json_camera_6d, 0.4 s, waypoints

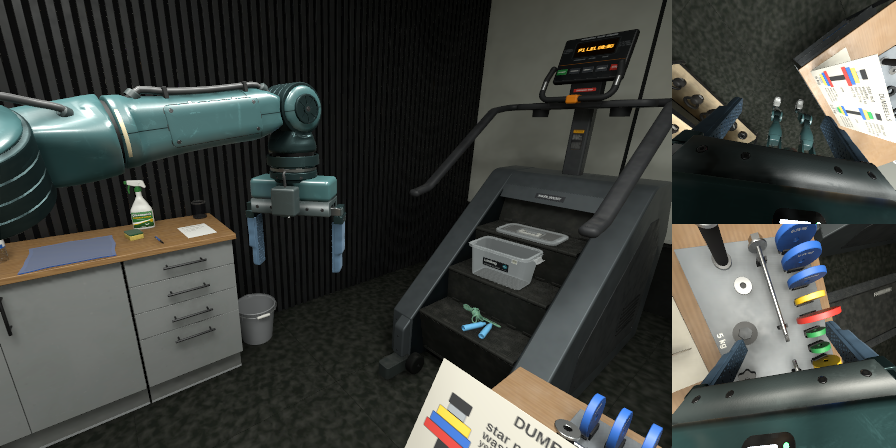R 578 379 478, 15 70 70, 80 -50 33, 110. L -57 51 489, 0 95 30, 97 7 -22, 110. Base. Head 13 17. Camera 690, 0 -95 -30
{"right": {"position": [0.578, 0.379, 0.478], "rotation": [-0.577, -0.511, 0.637, 0.802, -0.500, 0.326], "gripper": 0.110}, "left": {"position": [-0.057, 0.051, 0.489], "rotation": [0.228, -0.289, 0.930, 0.974, 0.066, -0.218], "gripper": 0.110}, "base": [0.000, 0.000, 0.000], "head": [0.229, 0.302]}

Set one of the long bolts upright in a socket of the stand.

{"right": {"position": [0.578, 0.378, 0.477], "rotation": [-0.578, -0.511, 0.636, 0.802, -0.502, 0.325], "gripper": 0.110}, "left": {"position": [-0.058, 0.051, 0.488], "rotation": [0.228, -0.289, 0.930, 0.974, 0.067, -0.218], "gripper": 0.110}, "base": [0.024, -0.022, 0.105], "head": [0.229, 0.302]}
